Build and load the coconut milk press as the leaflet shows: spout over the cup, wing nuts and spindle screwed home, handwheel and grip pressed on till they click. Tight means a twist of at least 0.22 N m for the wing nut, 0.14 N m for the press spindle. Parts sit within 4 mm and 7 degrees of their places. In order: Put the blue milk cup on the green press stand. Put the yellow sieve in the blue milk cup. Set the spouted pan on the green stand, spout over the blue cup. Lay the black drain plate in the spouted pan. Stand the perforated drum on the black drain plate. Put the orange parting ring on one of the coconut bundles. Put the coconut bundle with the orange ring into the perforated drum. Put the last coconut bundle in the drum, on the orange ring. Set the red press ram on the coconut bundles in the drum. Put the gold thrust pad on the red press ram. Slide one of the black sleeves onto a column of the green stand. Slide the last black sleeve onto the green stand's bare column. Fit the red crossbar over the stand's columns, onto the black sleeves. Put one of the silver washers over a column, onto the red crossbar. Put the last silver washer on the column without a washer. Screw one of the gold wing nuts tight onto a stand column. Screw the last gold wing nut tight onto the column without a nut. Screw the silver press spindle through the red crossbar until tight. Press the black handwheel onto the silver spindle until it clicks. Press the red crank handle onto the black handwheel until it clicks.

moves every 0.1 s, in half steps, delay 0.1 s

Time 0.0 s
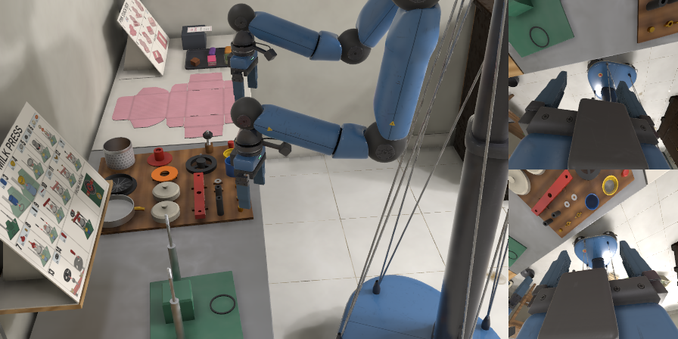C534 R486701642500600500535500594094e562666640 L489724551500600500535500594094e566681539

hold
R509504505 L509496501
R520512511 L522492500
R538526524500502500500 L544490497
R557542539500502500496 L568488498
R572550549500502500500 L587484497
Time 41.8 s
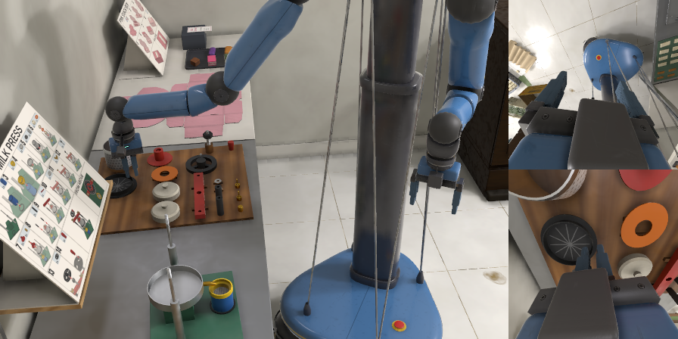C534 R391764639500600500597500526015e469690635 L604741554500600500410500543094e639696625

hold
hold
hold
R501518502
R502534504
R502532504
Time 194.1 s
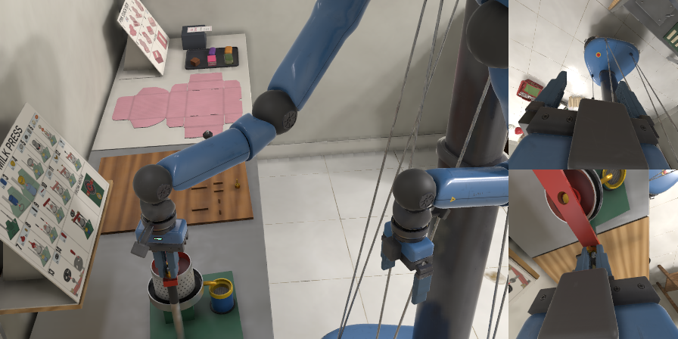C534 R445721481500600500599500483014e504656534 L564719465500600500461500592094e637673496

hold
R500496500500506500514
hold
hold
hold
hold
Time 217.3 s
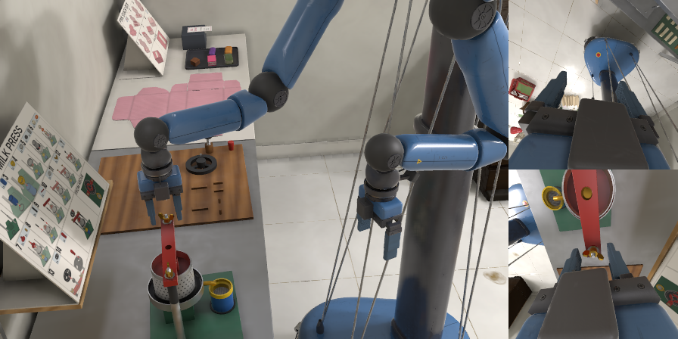C534 R438720526500600500405500467050e502664574 L556719496500600500462500592094e629673526

R501500502500400500500
R501500502501438502500
hold
hold
R500500500500500500460
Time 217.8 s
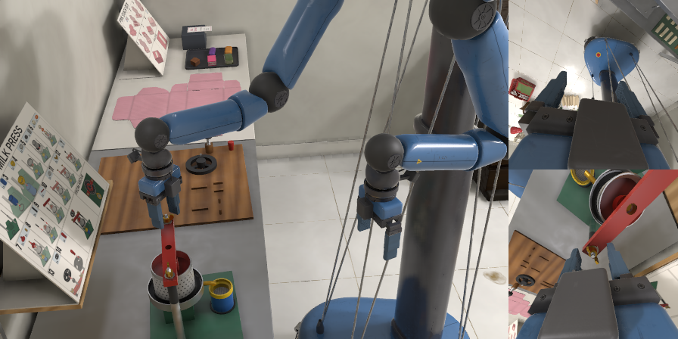C534 R438720526499600500448500415050e502664574 L556719496500600500462500592094e629673526

R500500500500500500460
R500500500500500500460
R500500500500500500466
hold
hold
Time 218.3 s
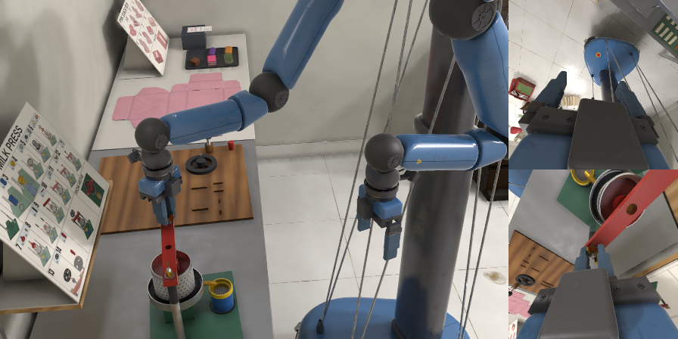C534 R438721526500600501448500415014e502664574 L556719496500600500462500592094e629673526

hold
hold
R499498498500508500500
R499498498500544500500
R499498498498584501500
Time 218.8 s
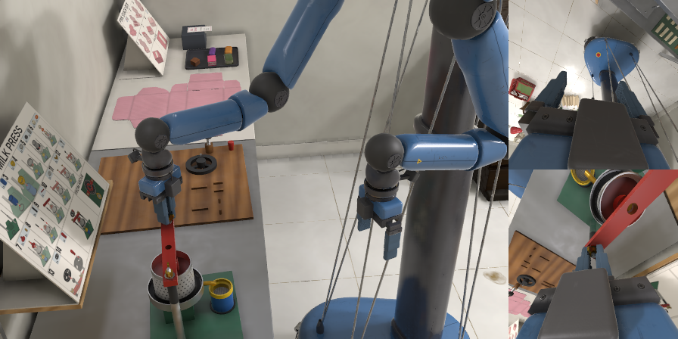C534 R438721526500600500446500416014e502664574 L557719496500600500462500592094e629673526

R499498498498602501500
R499498498498604501500
R499498498498604501500
R499498498498606501500
R499498498498606501500
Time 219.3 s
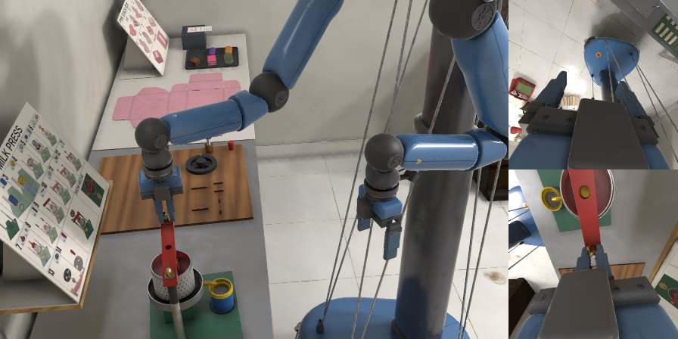C534 R438721526500600500400500490014e502664574 L556719496500600500462500592094e629673526

R501498497498604501500
R501498497498604501500
R501498497498604501500
R501498497498606501500
R501498497498606501500
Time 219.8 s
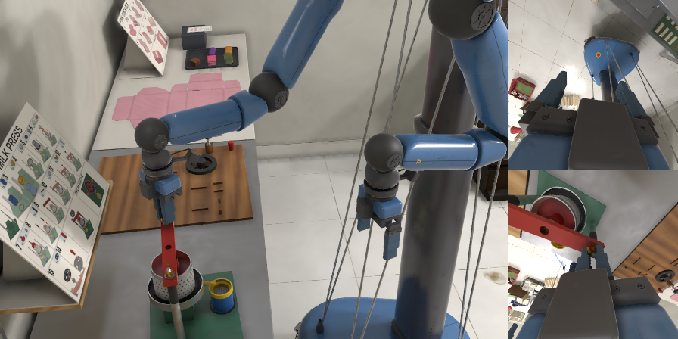C534 R438721526500600500438500578014e502664574 L556719496500600500462500592094e629673526

R501498497498604501500
R501498497498604501500
R501498497498604501500
R501498497498604501500
R501498497498606501500
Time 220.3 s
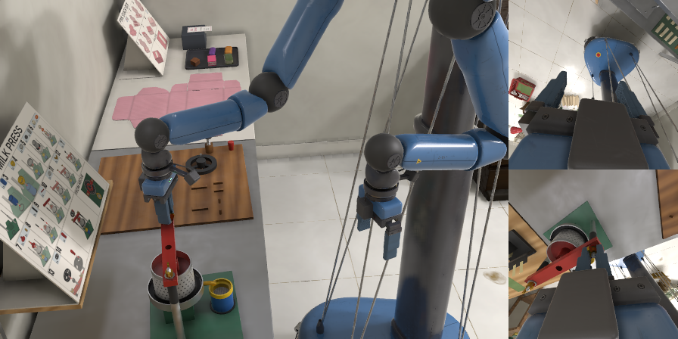C534 R438721526500600500532500595014e502664574 L556719496500600500462500592094e629673526

R500498496498606501500
R500498496498604501500
R500498496498600501500
R500498496498586501500
R500498496498566501500
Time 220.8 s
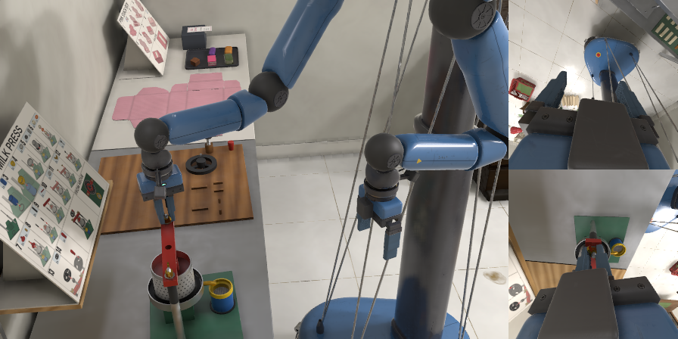C534 R438721527500600501596500526014e502664574 L556719496500600500462500592094e629673526

R500498496498546501500
R500498496498532501500
hold
hold
R500498496498504501500
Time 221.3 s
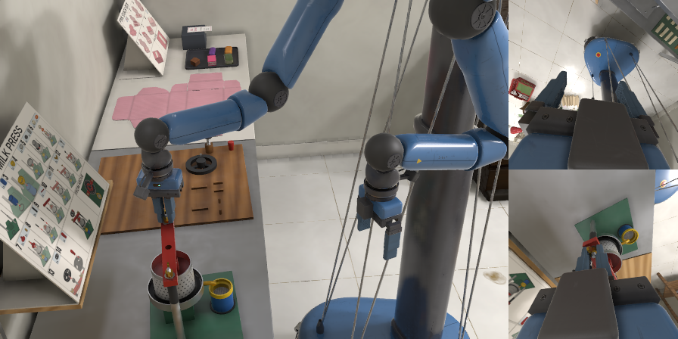C534 R438721527500600500599500489014e502664574 L556719496500600500462500592094e629673526

hold
hold
R500500500500500500500
hold
hold
hold
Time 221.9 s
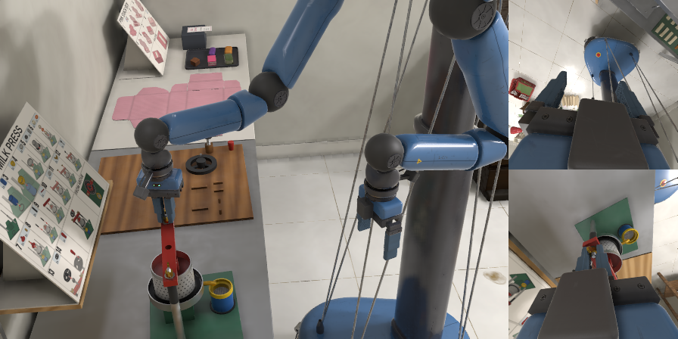C534 R438721526500600500599500488014e502664574 L557719496500600500462500592094e629673526

R500500500
hold
hold
hold
R500500500500500500514
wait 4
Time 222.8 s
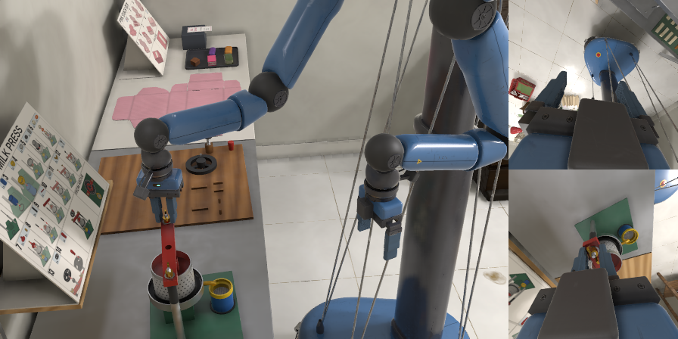C534 R438721527500600500599500488028e502664574 L557719496500600500462500592094e629673526

hold
hold
R500486500500502500500
R501468497
R502452514498500501500
R503442544500496500500
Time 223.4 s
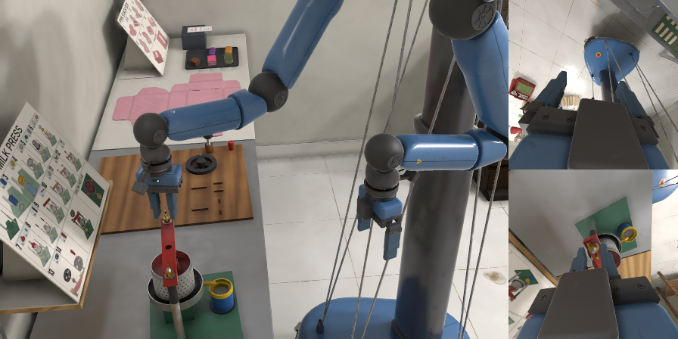C534 R438716526500600500599500488028e501664574 L556719496500600500462500592094e629673526

R502452575500486500500
R503476598500474500500
R504498611502466499500
R504512611502464499503
R505520608502464499500
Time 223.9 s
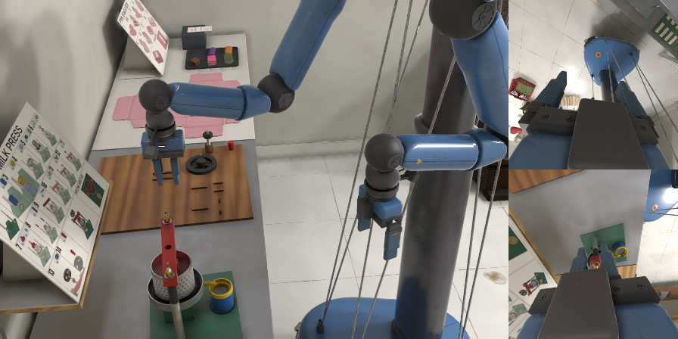C534 R439709550499600500600501508028e506671585 L557719496500600500462500592094e629673526

R507524607502464499506
R507526607502464499500
R506528605500466500509
R508530605500466500500
R508532605502464499500
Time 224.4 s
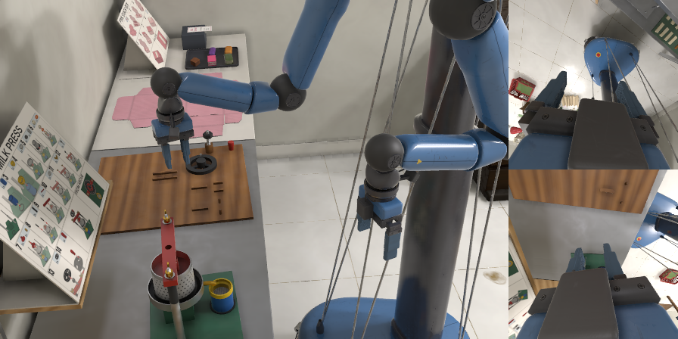C534 R440716579500600499591501541038e514678599 L557719496500600500462500592094e629673526

R510532604502464499500
R514530602502464499504
R514530602501464502500
R516532602501464502500
R514532602502464499500
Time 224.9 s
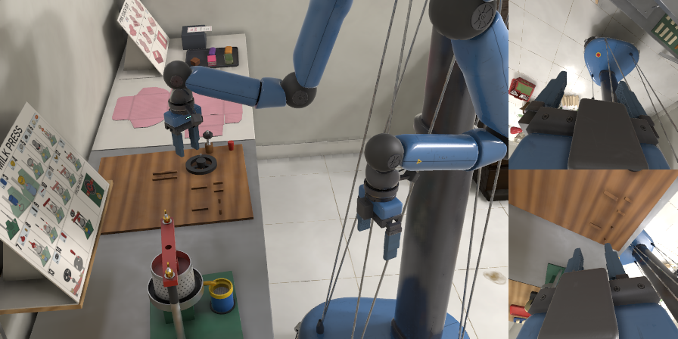C534 R443724608499600499572501569042e521681608 L556719496500600500462500592094e629673526

R513530605502464499500
R510530604503466501500
R510532604503466501500
R509532602502464499500
R507530603500464500500
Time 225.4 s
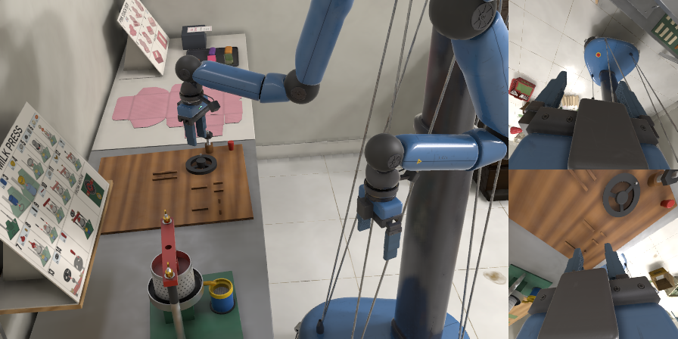C534 R447733636500600500545500589042e524681615 L556719496500600500462500592094e629673526

R504528604500464500500
R504530604502464499500
R504530604503464501500
R506530604503464501500
R504528595502468499500
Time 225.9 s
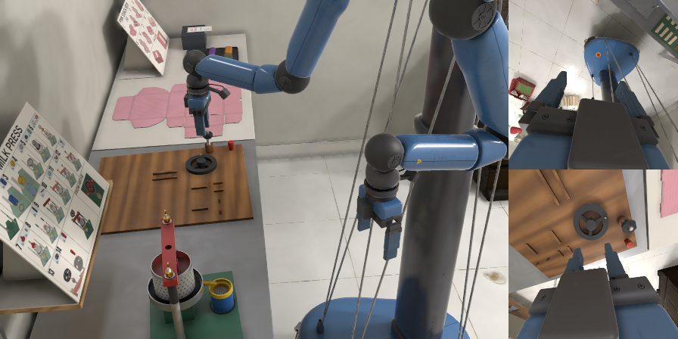C534 R448742665500600499512501599042e519679625 L556719496500600500462500592094e629673526

R502526585502472499500
R500520565503478501500
R500514541501484502500
R500508522
R499502509502498499500
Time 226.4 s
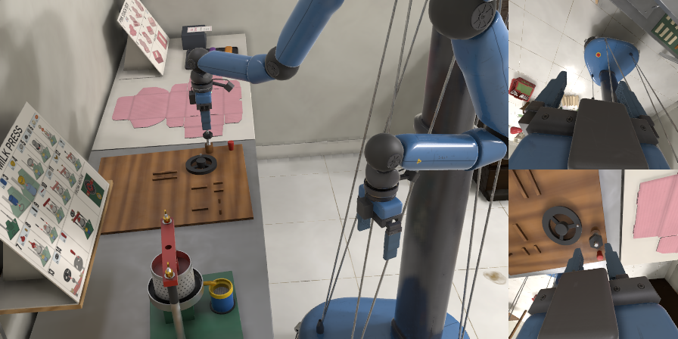C534 R449748683500600499491501600042e512673635 L556719496500600500462500592094e629673526

hold
hold
hold
hold
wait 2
R501500502
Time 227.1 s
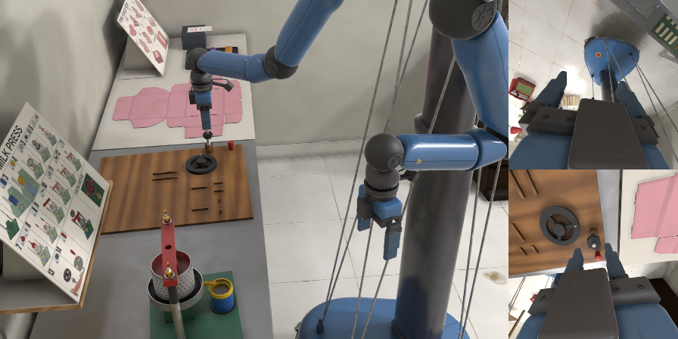C534 R449748683500600500491500600042e512673636 L556719496500600500462500592094e629673526

hold
hold
R500502500
R498516501
R499532503
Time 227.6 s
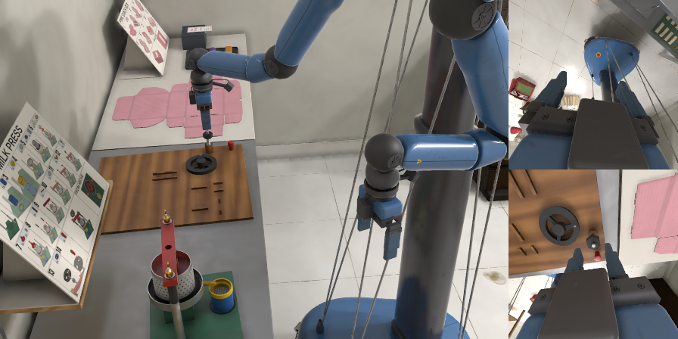C534 R449749684500600500491500600042e511673636 L557719496500600500462500592094e629673526

R499542503
R500542500
R500530500
R498518501
R500510500
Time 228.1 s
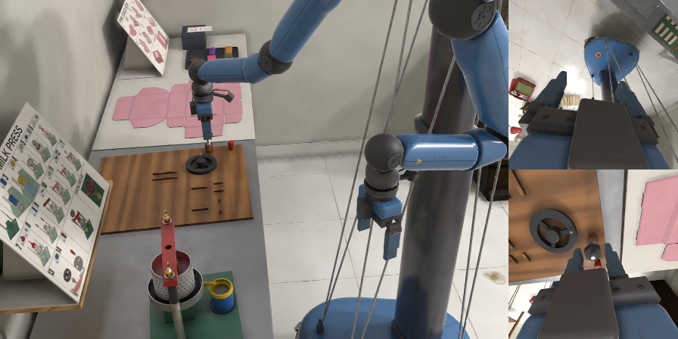C534 R449759684500600500491500600042e508670639 L556719496500600500462500592094e629673526

R500506500
R500502500
hold
R500498500500500500475
hold
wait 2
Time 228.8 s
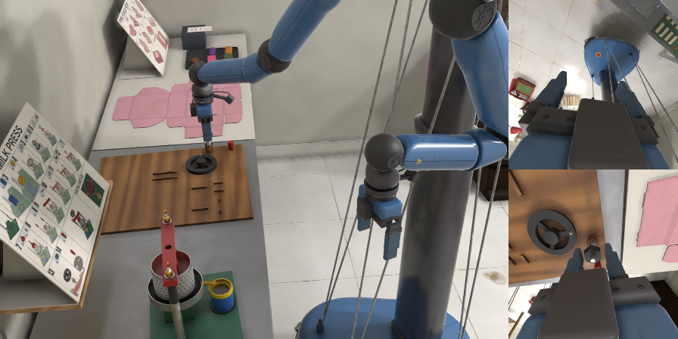C534 R449760684500600500491500600042e507669640 L556719496500600500462500592094e629673526

hold
hold
hold
hold
R500478500
R500454496500498500500
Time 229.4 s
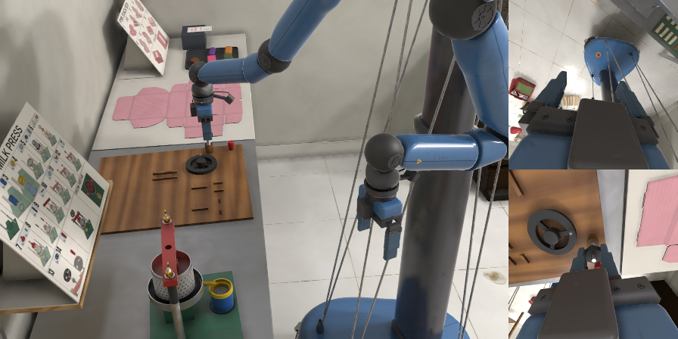C534 R449759684500600500491500600027e507669640 L556719496500600500462500592094e629673526

R501430480500492500500
R499414461500486500500
R498414436498476501500
R496426417500466500500
R498438406499462498500
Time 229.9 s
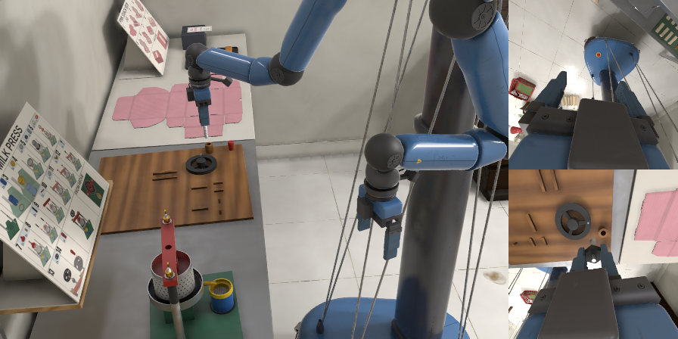C534 R448739674499600501477499597027e515676631 L557719496500600500462500592094e629673526

R499446401499462498500
R499454397497462499500
R502462393497462499500
R506468392500460500500
R509474389500460500500
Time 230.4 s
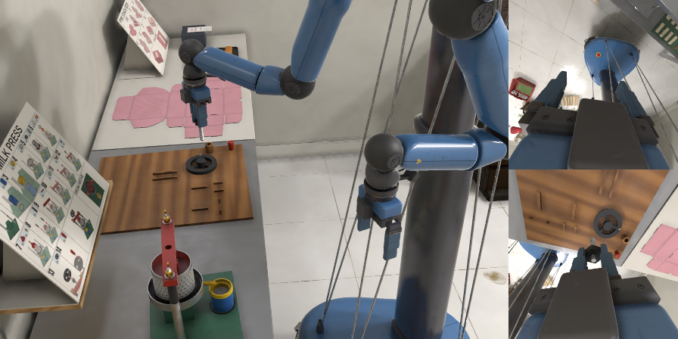C534 R448726646500600501444499583027e522680619 L556719496500600500462500592094e629673526

R510480386497462499500
R510486386497462499500
R512490387500462500500
R512494387500462500500
R511494385497460499500
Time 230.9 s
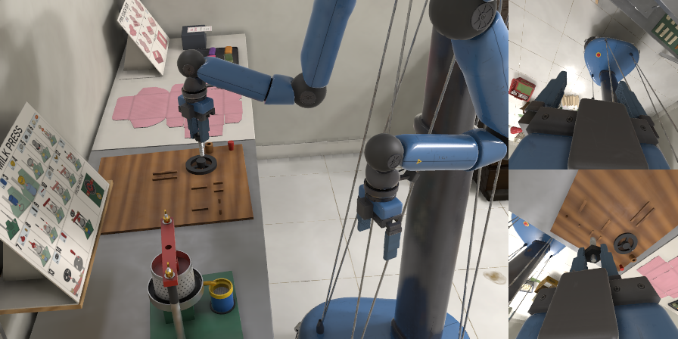C534 R451722615499600501418499558027e528683611 L556719496500600500462500592094e629673526

R511494385497460499500
R510496386500462500500
R508494387500462500500
R505492386497460499500
R503488384497460499500
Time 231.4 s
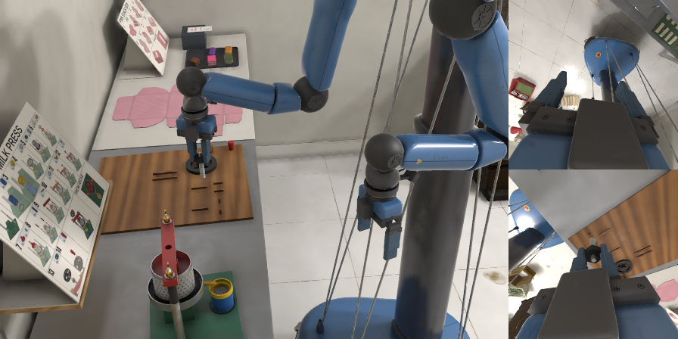C534 R454720585500600501403499525027e529683605 L557719496500600500462500592094e629673526

R501484385500462500500
R497482387500462500500
R493478388497462499500
R491472387497462499500
R487468389500462500500
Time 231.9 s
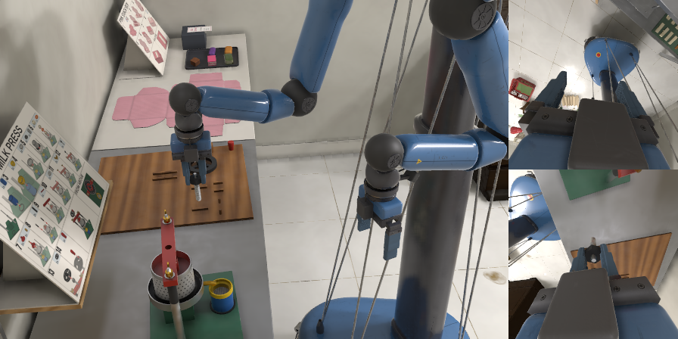C534 R453715554500600500401500489027e521679594 L557719496500600500462500592094e629673526

R484464392500460500500
R483462395498462501500
R481462395498462501500
R477462395498462501500
R475464396498462501500
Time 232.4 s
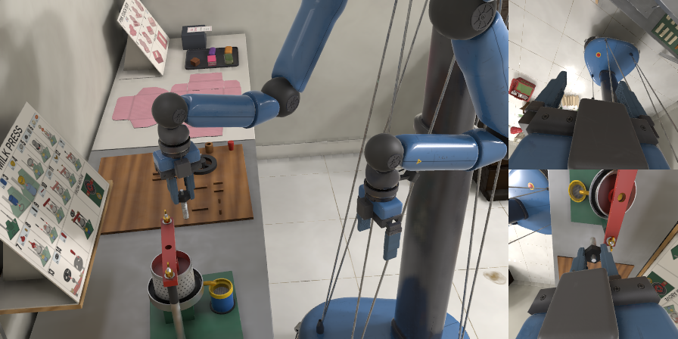C534 R449706525500600501412500453027e508669576 L556719496500600500462500592094e629673526

R476474404500466500500
R479486418500470500500
R484502444498478501500
R491514471498486501500
R496514491498492501500
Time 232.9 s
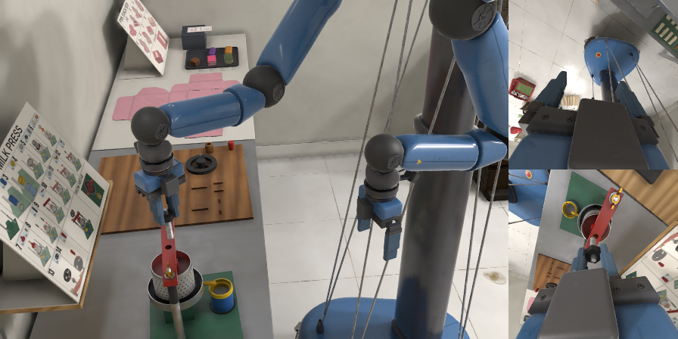C534 R443702503500600501427501431027e499653560 L556719496500600500462500592094e629673526

R499506498
R500502500
hold
hold
hold
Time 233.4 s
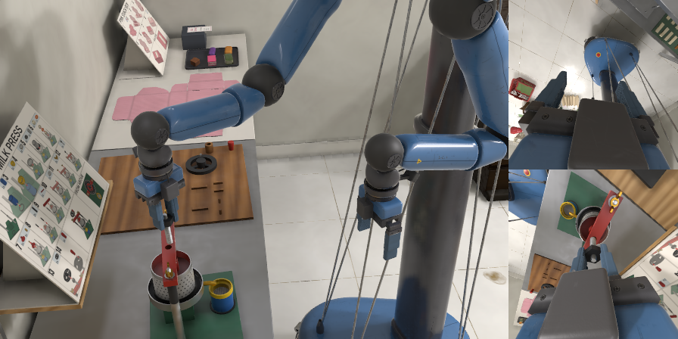C534 R443704502500600500429500429027e499652559 L557719496500600500462500592094e629673526

hold
hold
hold
hold
R493508505
R489516509
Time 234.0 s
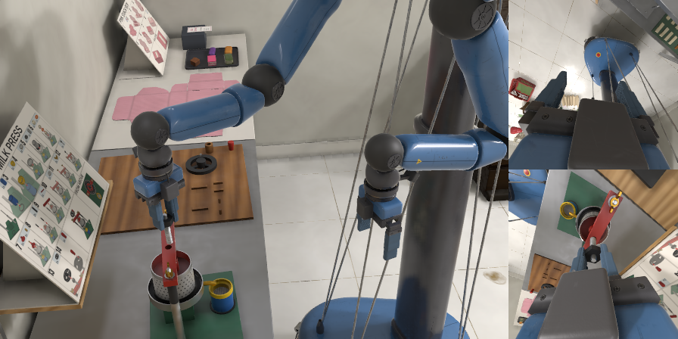C534 R443704502500600500429500430027e499652559 L556719496500600500462500592094e629673526

R492516507
R497514503
R501512502
R500510500
R500506500
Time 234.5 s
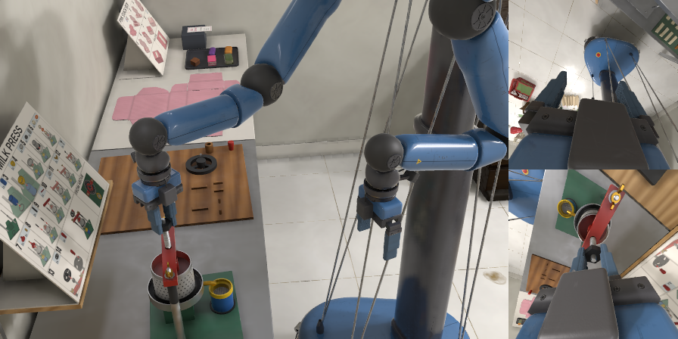C534 R441708504500600500429500430027e498652560 L556719496500600500462500592094e629673526

hold
hold
R500500500500542500500
R500500500500584500500
R500500500500598500500
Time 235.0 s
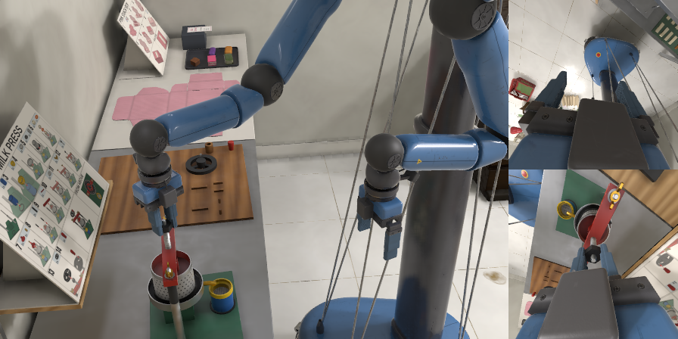C534 R441709504500600500421500439027e498652560 L557719496500600500462500592094e629673526

R500500500500600500500
R500500500500600500500
R501500502500600500500
R501500502500600500500
R501500502500600500500
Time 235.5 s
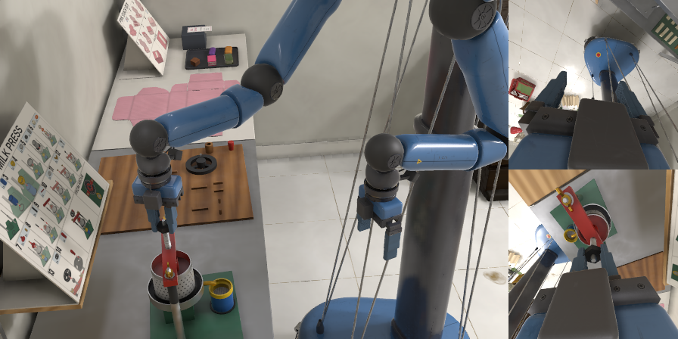C534 R441709504500600500404500528027e498652560 L556719496500600500462500592094e629673526

R501500502500600500500
R503500501500600500500
R503500501500600500500
R503500501500600500500
R503500501500600500500
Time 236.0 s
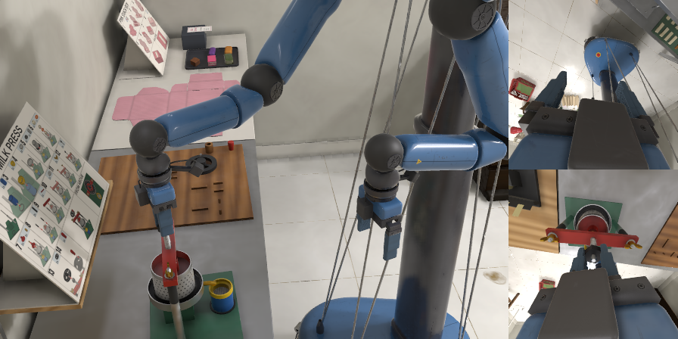C534 R441709504500600500467500594027e498652560 L556719496500600500462500592094e629673526

R503500501500600500500
R504500500500600500500
R504500500500600500500
R504500498500598500500
R504500498500598500500
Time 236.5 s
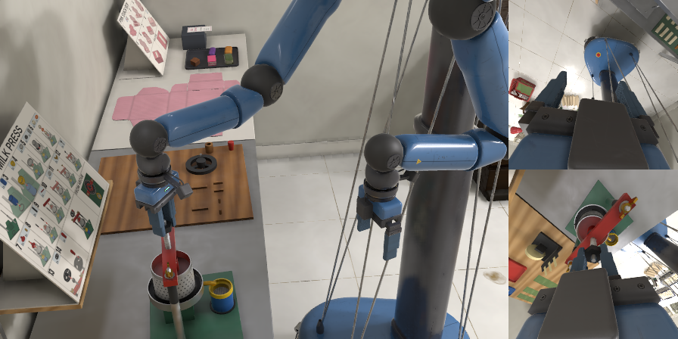C534 R441710504500600500558500582027e498653560 L556719496500600500462500592094e629673526

R504500498500600500500
R504500498500600500500
R504500498500600500500
R503500497500596500500
R503500497500584500500
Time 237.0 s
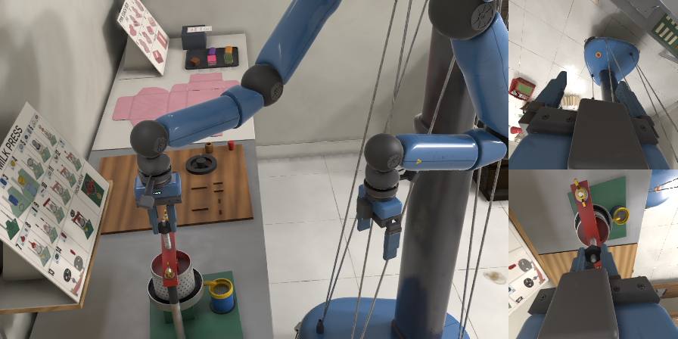C534 R441710504500600500600500501027e498653560 L556719496500600500462500592094e629673526

R503500497500568500514
R501500497500540500500
hold
hold
hold
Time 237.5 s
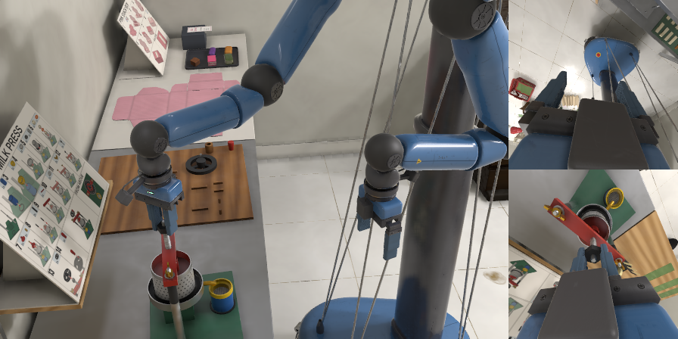C534 R441710504500600500588500452028e498652560 L556719496500600500462500592094e629673526

hold
R500500500500500500500
hold
hold
R500498500500458500500
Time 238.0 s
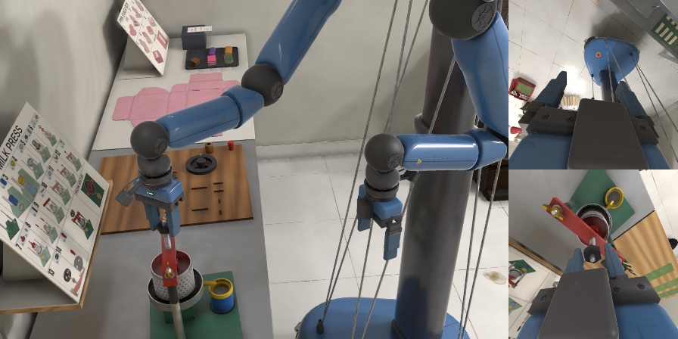C534 R441710504500600500588500452041e498652560 L557719496500600500462500592094e629673526

R500498500500414500500
R500500500500400500500
R500500500500400500500
R501500502500400500500
R501500502500400500500
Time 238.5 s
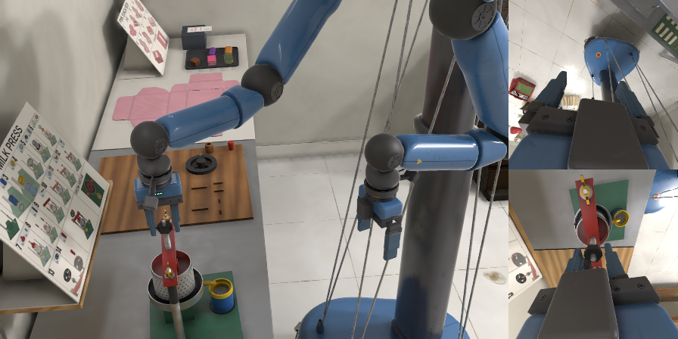C534 R441710504500600500596500529041e498652560 L557719496500600500462500592094e629673526

R500500500500398500500
R500498500500398500500
R500498500500400500500
R500500500500400500500
R500500500500400500500
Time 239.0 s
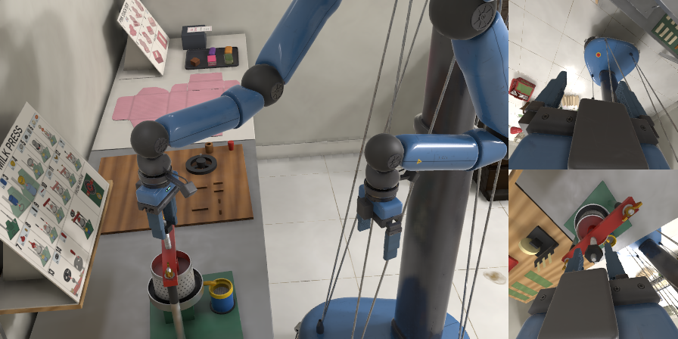C534 R441710504500600500531500595041e498652560 L557719496500600500462500592094e629673526

R500500500500398500500
R500500500500398500500
R500498500500400500500
R501498502501400502500
R501500502501400502500
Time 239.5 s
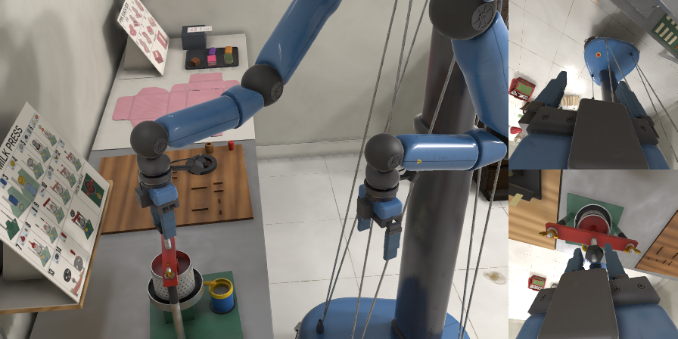C534 R441710504500600500440500580041e498652560 L556719496500600500462500592094e629673526

R502500499502400499500
R500500500502400499500
R500500500500398500500
R500500500500398500500
R500498500500400500500
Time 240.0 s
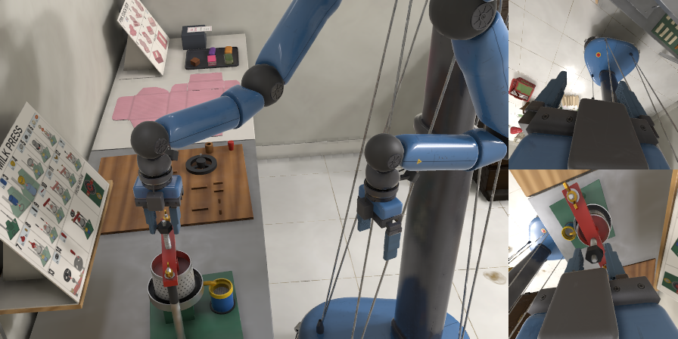C534 R441710504500600500400500497041e498652560 L556719496500600500462500592094e629673526

R500498500500400500500
R500500500500398500500
R500500500500398500500
R501500502500400500500
R501498502500402500500
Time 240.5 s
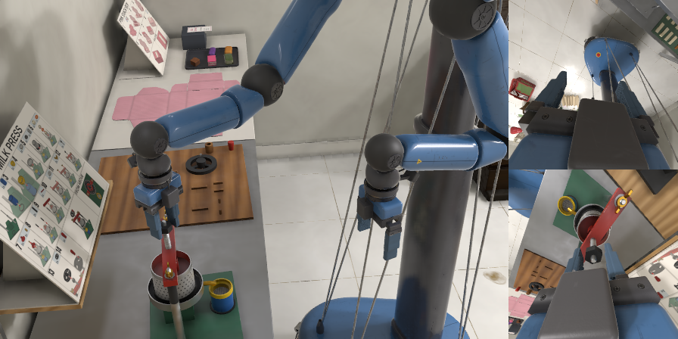C534 R441710504500600500445500416041e498652560 L557719496500600500462500592094e629673526

R500500500500414500500
R500500500500432500500
R500500500500462500500
R500498500500488500500
hold
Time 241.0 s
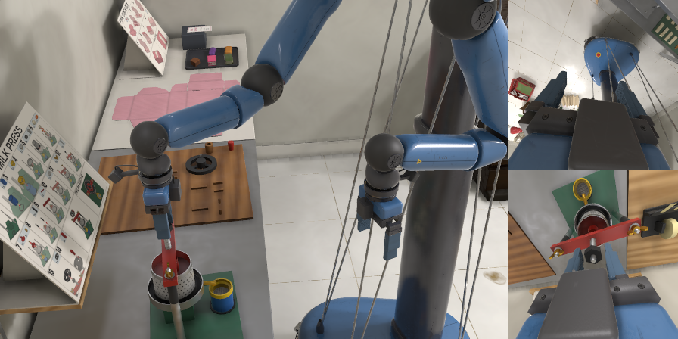C534 R441710504500600500502500400041e498652560 L557719496500600500462500592094e629673526

R500500500500500500475
R500500500
hold
hold
hold
hold
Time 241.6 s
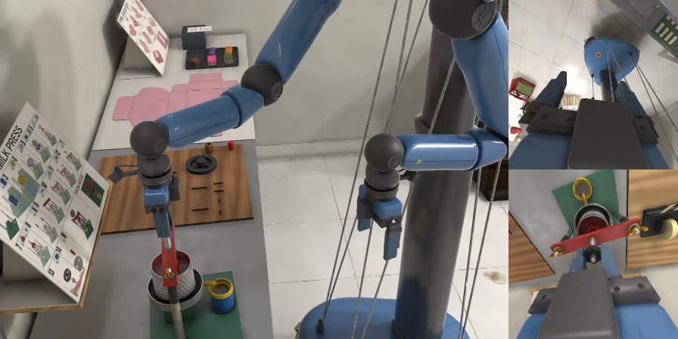C534 R441710504500600500502500400028e498652560 L556719496500600500462500592094e629673526

hold
hold
R500500500498542501500
R500500500498586501500
R500500500500600500500
R500500500500600500500
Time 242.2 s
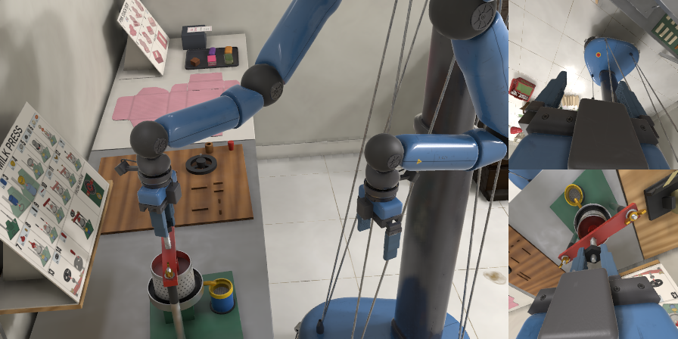C534 R441710504500600500462500407027e498652560 L556719496500600500462500592094e629673526

R500500500501600502500
R500500500501600502500
R500500500500602500500
R500500500500602500500
R502500499501600502500
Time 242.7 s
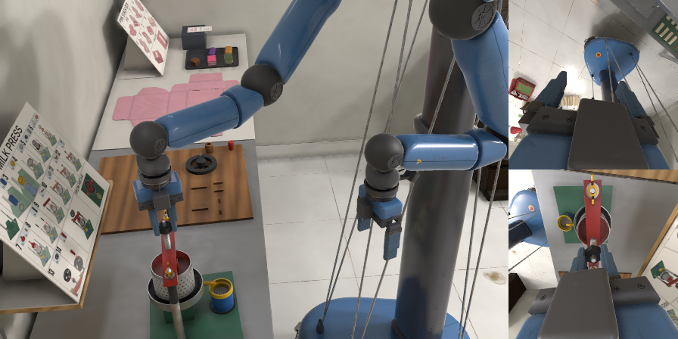C534 R441710504500600500403500478027e498652560 L556719496500600500462500592094e629673526

R502500499500600500500
R502500499500602500500
R502500499500602500500
R502500499500600500500
R502500499500600500500
